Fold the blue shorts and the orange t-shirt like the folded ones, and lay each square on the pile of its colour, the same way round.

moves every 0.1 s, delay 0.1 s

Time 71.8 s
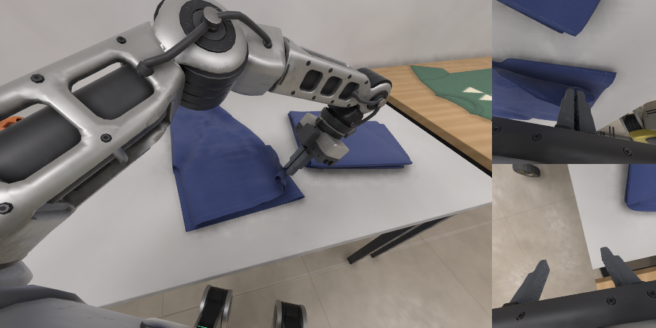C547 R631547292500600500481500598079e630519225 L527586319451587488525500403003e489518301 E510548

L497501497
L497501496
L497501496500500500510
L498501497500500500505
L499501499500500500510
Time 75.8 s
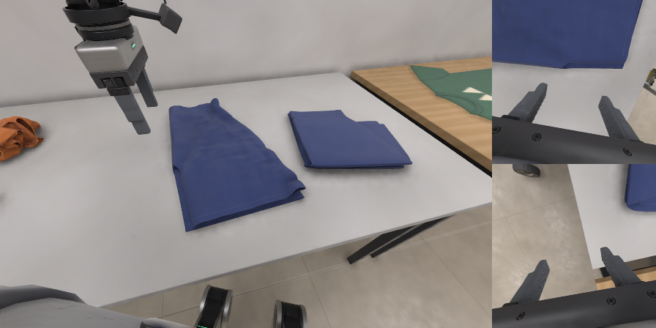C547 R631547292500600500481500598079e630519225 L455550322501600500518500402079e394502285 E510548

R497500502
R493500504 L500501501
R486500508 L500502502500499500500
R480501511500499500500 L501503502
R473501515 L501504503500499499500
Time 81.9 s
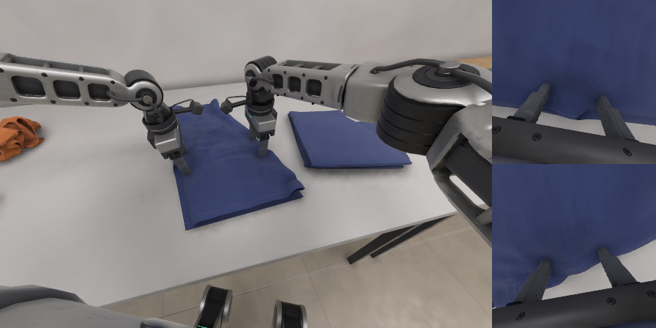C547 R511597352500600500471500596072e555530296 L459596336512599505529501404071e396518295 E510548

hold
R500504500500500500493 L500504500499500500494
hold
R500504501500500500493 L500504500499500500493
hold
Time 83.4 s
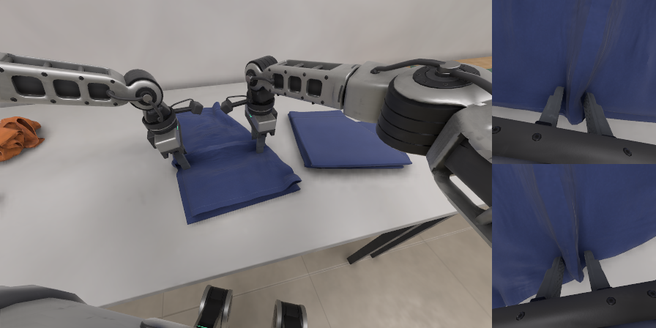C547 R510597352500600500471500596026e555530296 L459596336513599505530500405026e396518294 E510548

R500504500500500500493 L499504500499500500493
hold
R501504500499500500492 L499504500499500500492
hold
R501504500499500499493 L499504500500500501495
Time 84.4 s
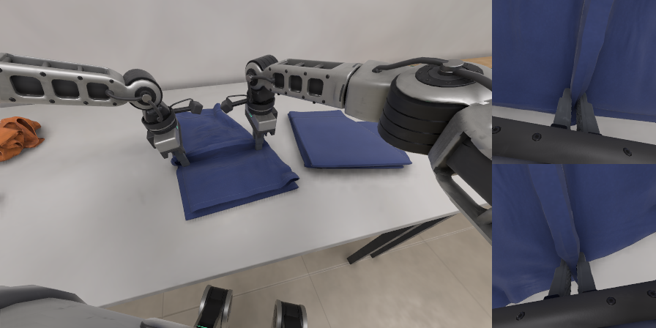C547 R510596352499600501470499596010e555529296 L459596336513599504530500404009e396518294 E510548

hold
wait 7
R501502499 L499501500
R501499499 L499498500
R500493500 L500492500500500500500
R500487500 L500485500
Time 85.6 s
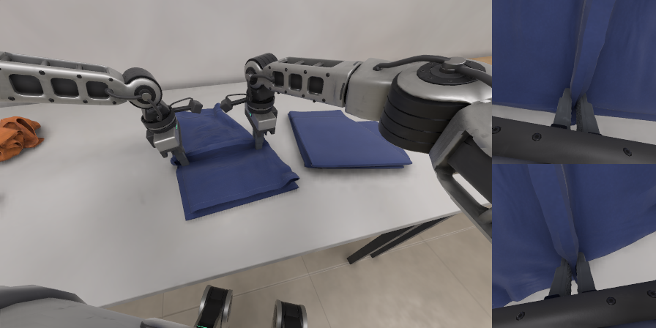C547 R511594352500600500470500596009e555528296 L459594335513599504530500404009e396517294 E510548

R501480499 L500478501
R501475500500500499500 L500474501500500499500
R500472501 L500472501
R500471501 L499472501
R501472501 L500472501501500500500
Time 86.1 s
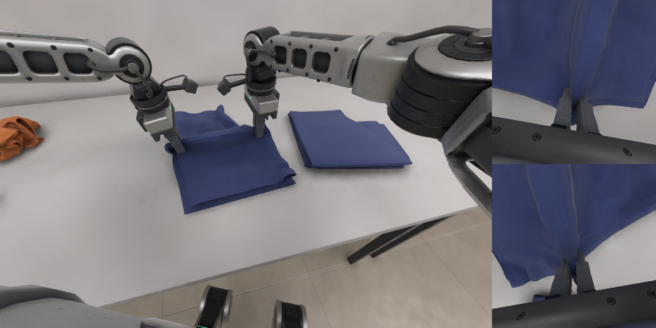C547 R511581352501600500470500595008e555521295 L459580336514599504530500404008e394513291 E510548

R501472501500500499500 L501472501501500499500
R501472501501500499500 L501472501502500499500e500488495
R501472501503501499500 L500471501503500499500e499489494
R502471502504501500500 L501471502503501500500e499491495
R502471502503501500500 L502471503503501500500
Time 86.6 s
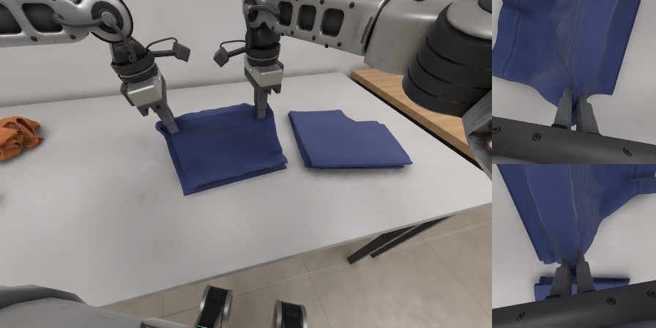C547 R511565352502600504471497596008e555513294 L459564337515598508529504404008e394508288 E510548

R503472503503501500500 L503471504504501499500
R503472503504500500500 L503472504504501499500
R504473503504500500500 L503473505504500499500
R505474504504501500500 L504474506504501500500
R506475505506502500500 L505474506506502500500
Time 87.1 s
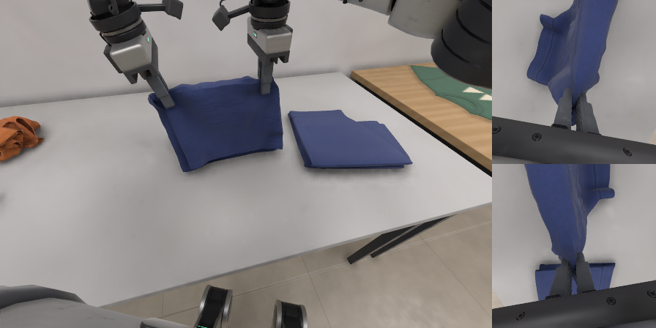C547 R513549354502599510472491596008e555506291 L461549339516597515528510405008e395504287 E510548

R508475506508502499500 L507475507508502499500
R512476506509502499500 L510476509509502499500e505489499
R514477508509503500500 L513478511509502499500e508488501
R517478509509503500500 L515479512509502499500e509490503
R517480509508502500500 L515480512508502499500e510491504
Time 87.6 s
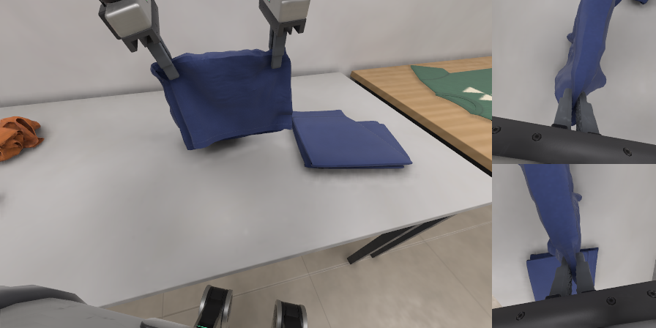C547 R520536358503597526476475594008e562498288 L467536344519593530524525406008e399498288 E510548

R515484508507502500500 L514483511507502499500
R513487507506502500500 L512486509506502500500
R509491505504501499500 L507491506505501500500
R506495503 L504495503
R503498501501500500500 L502497501
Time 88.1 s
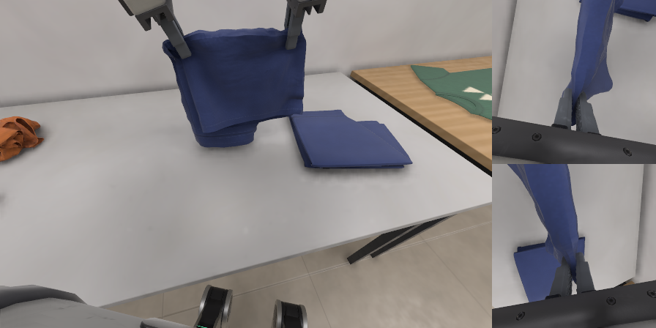C547 R525530361504594534478467592008e566496286 L473530349520590538522534409008e403495289 E510548

hold
hold
L499500500
hold
hold
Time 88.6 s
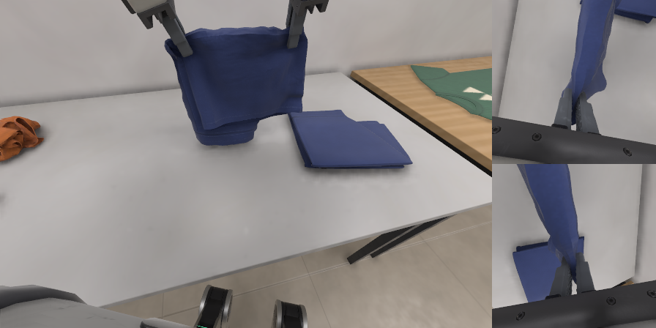C547 R526530361503594535478467592008e567495286 L473530349520590538522534409008e403495290 E510548

hold
hold
hold
hold
hold
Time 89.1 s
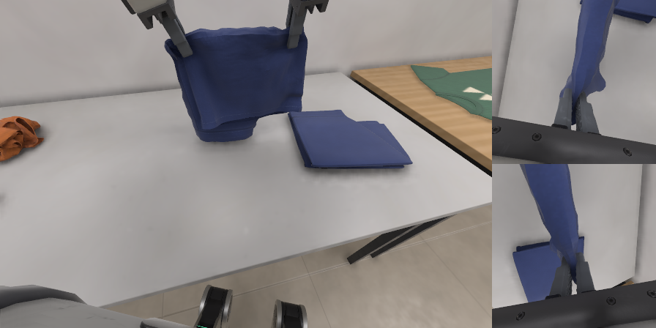C547 R526530361503594535478467592008e567495286 L473530349520590538522534409008e403495290 E510548

hold
hold
hold
hold
hold
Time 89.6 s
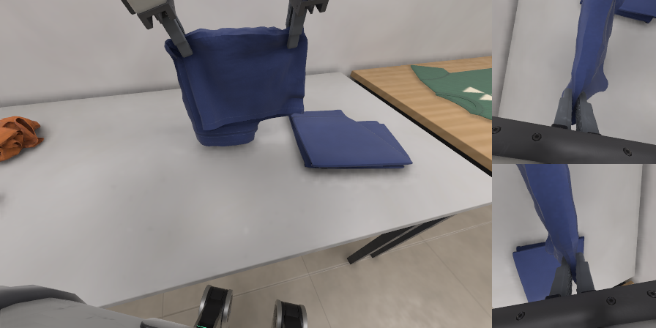C547 R526530361503594535478467592008e567495286 L473530349520590538522534409008e403495290 E510548

hold
hold
hold
hold
hold
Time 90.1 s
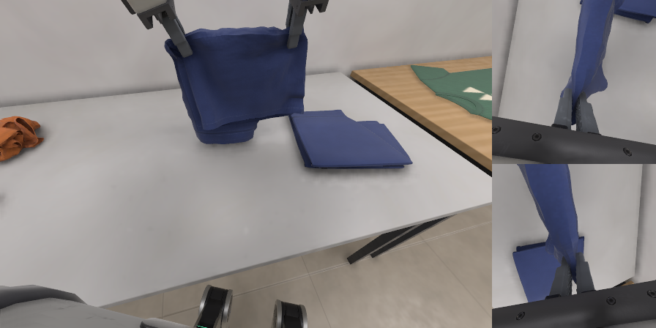C547 R526530361503594535478467592008e567495286 L473530349520590538522534409008e403495290 E510548

hold
hold
hold
hold
hold
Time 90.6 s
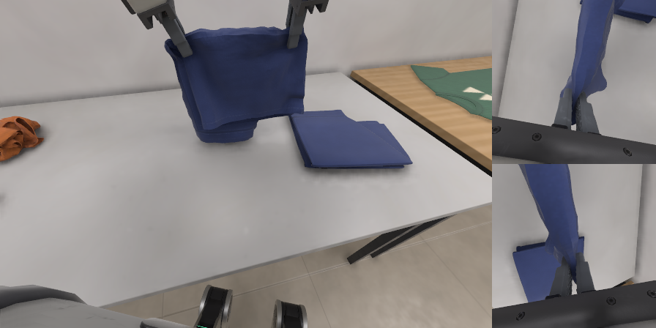C547 R526530361503594535478467592008e567495286 L473530349520590538522534409008e403495290 E510548

hold
hold
hold
hold
hold
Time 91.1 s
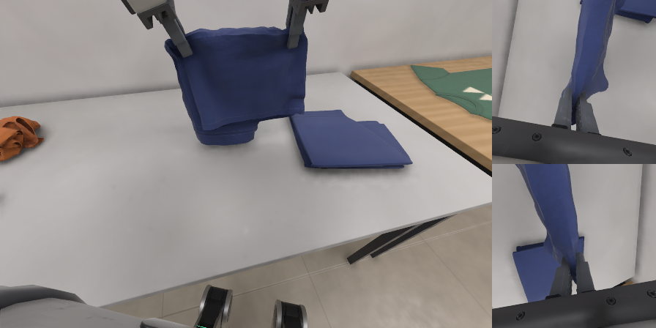C547 R526530361503594535478467592008e567495286 L473530349520590538522534409008e403495290 E510548

hold
hold
hold
hold
hold
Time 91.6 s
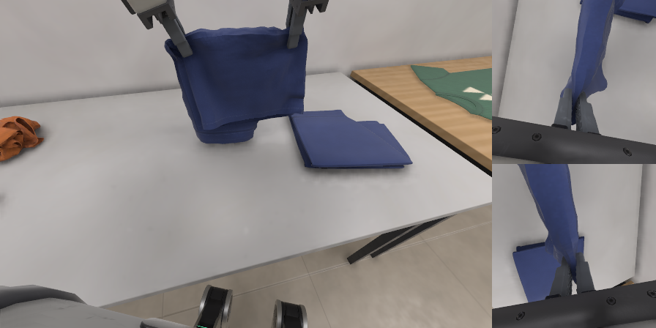C547 R526530361503594535478467592008e567495286 L473530349520590538522534409008e403495290 E510548

hold
hold
hold
hold
hold
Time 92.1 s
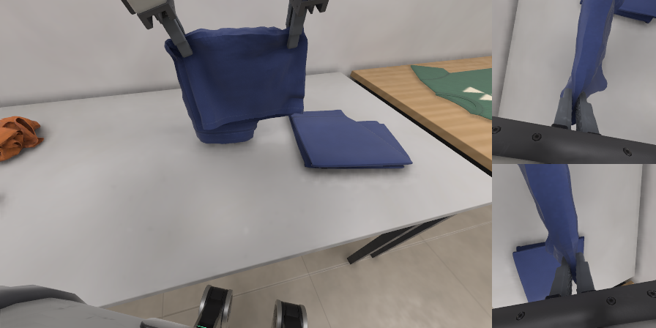C547 R526530361503594535478467592008e567495286 L473530349520590538522534409008e403495290 E510548

hold
hold
hold
hold
hold
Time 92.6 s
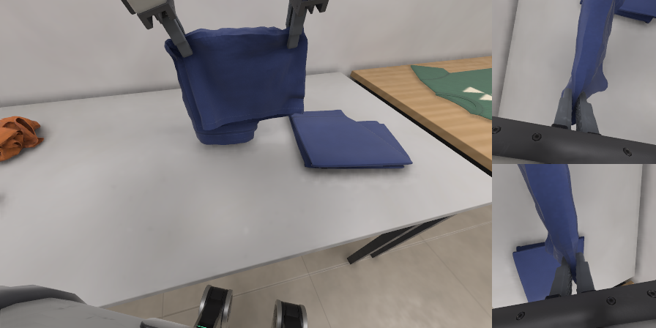C547 R526530361503594535478467592008e567495286 L473530349520590538522534409008e403495290 E510548

hold
hold
hold
hold
R503499502501501499500 L502499501501501500500
R506498504502501499500 L505498503
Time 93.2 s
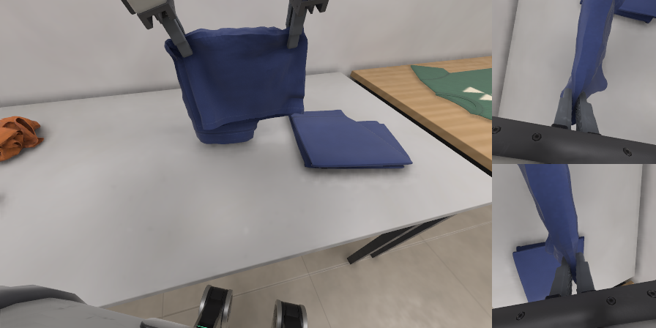C547 R526530361504594535478467592008e566495286 L473530349520590538522534409008e403495290 E510548

R511498506502501499500 L511498507502501499500
R517498508503502500500 L516497510504502499500
R523497511504503500500 L522497513505503500500
R528496513505503499500 L526496516505503499500
R530497514506503499500 L528497517505503499500
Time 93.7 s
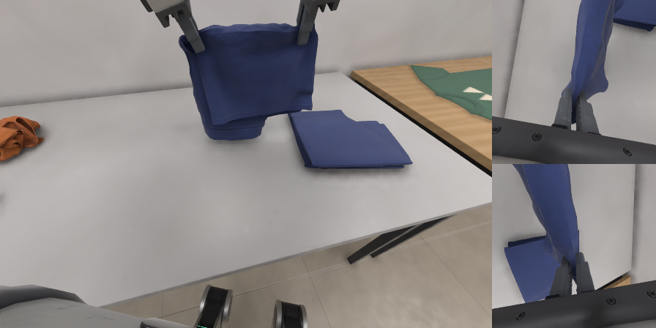C547 R535529366506592539481462591008e571496286 L482529354522588542519539410008e410493294 E510548

R530498514506503499500 L529498517505503499500
R531498514506503498500 L530498517506503499500e524495510
R531498514506503499500 L530498517506503499500e524495509
R531499513505503499500 L530498516506503499500
R531499512505503499500 L530498516506503499500
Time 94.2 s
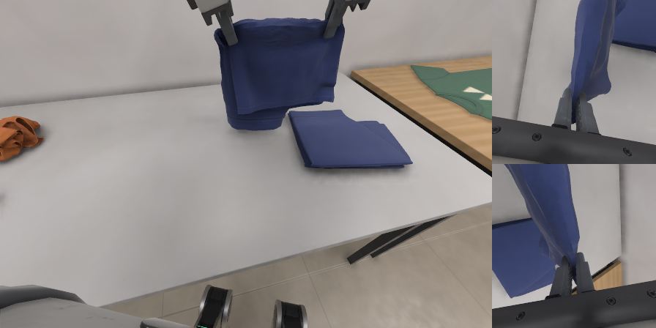C547 R551528373509587548485453587008e579497284 L498528364526583549515547413008e424492300 E510548

R531499512506503499500 L530498516506503499500
R532499511506503499500 L531499515506503499500
R532500511506503498500 L531499515506504499500
R532500511506504498500 L530499515506504499500
R531500510506504498500 L530500514506503499500
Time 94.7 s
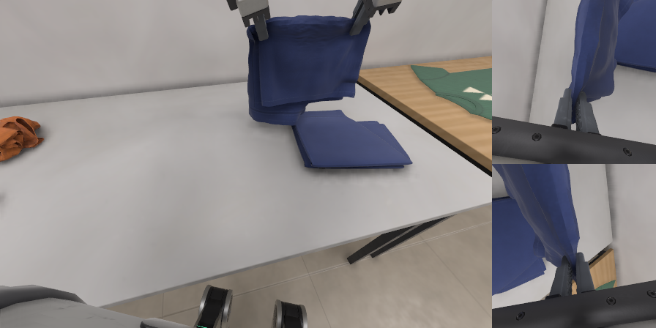C547 R568528379514581556489445583008e586500282 L515528372531577555510555417008e438493305 E510548

R532501510505504498500 L531501514506503499500
R532502510505505498500 L531502514506504499500
R532503510506505498500 L531503514506504498500
R532504509506504498500 L531504513506504498500
R532505509506504498500 L531504513506504499500
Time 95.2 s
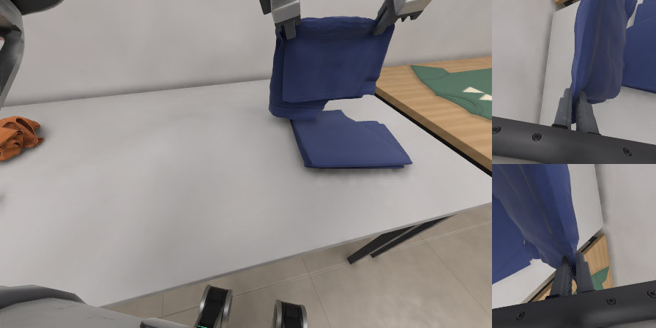C547 R584528384520576562493438578008e590502281 L530529379535572560507562422008e450497307 E510548

R531506509506504498500 L530505513506503499500
R530506508505504498500 L529505512505503499500
R526505506504504498500 L525505510505503499500
R521504505504503499500 L519504508504502499500
R514502503503502499500 L513502506503502499500
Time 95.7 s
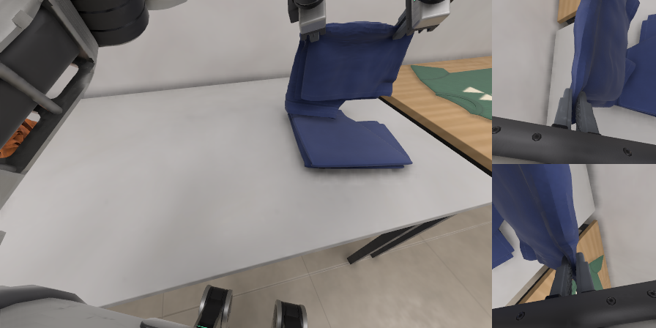C547 R601532389527569567496431572008e594507281 L547532386541565564503569428008e468505308 E510548

R509501502502502499500 L508501503
R504500501
L500499501501500500500
hold
hold
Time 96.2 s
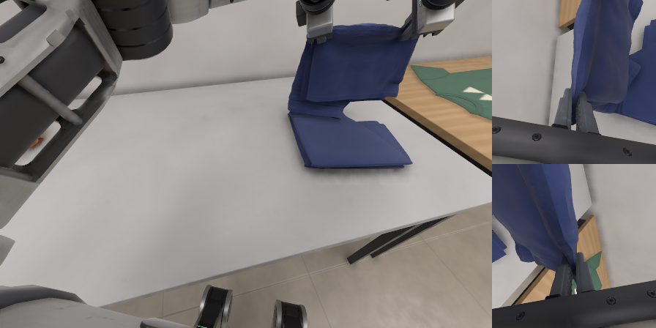C547 R605533389529567569497429570008e595507281 L551533387542564565503571429008e471506307 E510548

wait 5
R500500500
hold
hold
hold
R500499502 L499499501
R500499503 L499499503501500500500
R499500506502500500500 L499499506502500500500
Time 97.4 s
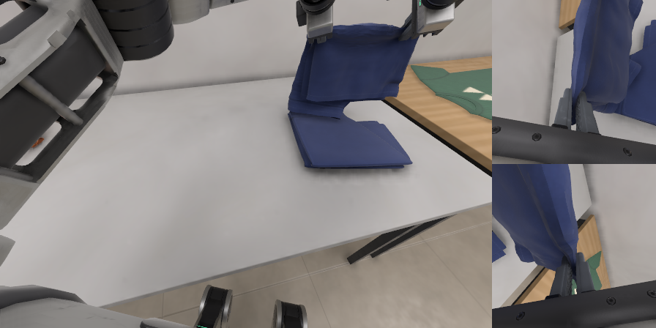C547 R605533390529567569497429570008e594508281 L551533388542563565503571430008e472506307 E510548

R500500508503500500500 L498499509503500500500
R500501510503501500500 L498500511504500500500
R499501512504501500500 L498501512504500500500
R499502513505500500500 L498502513505500500500
R500502512506500500500 L499502513506500500500
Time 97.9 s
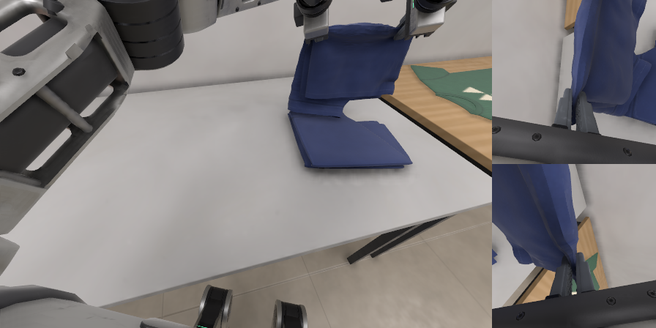C547 R604533395528563572498425566008e591510284 L551533393542560569502575433008e474509307 E510548

R500503511506500500500 L499502511507499500500
R500505508506500500500 L499504508507499500500
R500505504506500500500 L499505505505500501500
R500506501505500500500e509499495 L499505501504500501500
R500508495 L499507495
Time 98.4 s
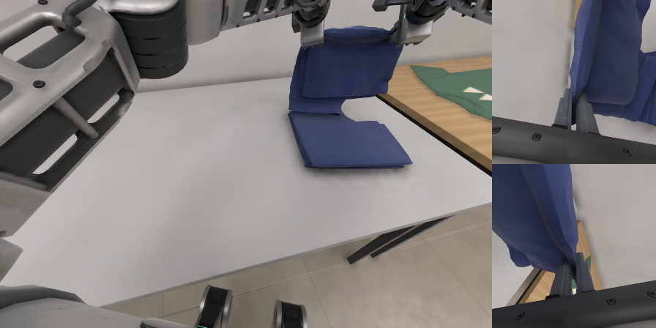C547 R604536399528555579497418558008e592512284 L551536397541552575502581442008e474511308 E510548

R500509490 L498509490
R500511485 L499511485501499500500
R501513482500500501500 L500513482e490486499
R501513480 L500514480e491487499
R501514479 L499514480
